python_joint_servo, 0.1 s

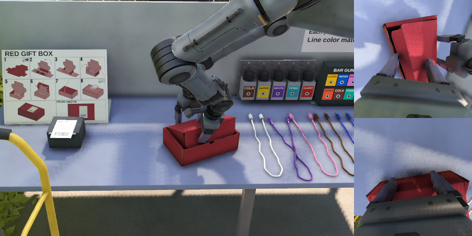R joints 29 8 -54 48 -42 -53 -63, 450 -98 65, 5 -5 -100, -55 -84 1, 90. L joints 52 19 -122 89 -9 -46 -12, 349 4 119, 39 -26 -88, 48 -76 44, 70. Torso joints 736. Base. Camera -160 1140 997, 39 -73 -56, -87 -49 2
right.servo_j([0.506, 0.142, -0.941, 0.842, -0.729, -0.922, -1.093])
right.gripper.move(0.090)
left.servo_j([0.908, 0.323, -2.137, 1.556, -0.150, -0.797, -0.206])
left.gripper.move(0.070)
torso.move(0.736)
base.move(0.000, 0.000, 0.000)

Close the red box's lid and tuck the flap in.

right.servo_j([0.506, 0.143, -0.941, 0.842, -0.730, -0.922, -1.093])
left.servo_j([0.906, 0.318, -2.136, 1.549, -0.150, -0.796, -0.206])
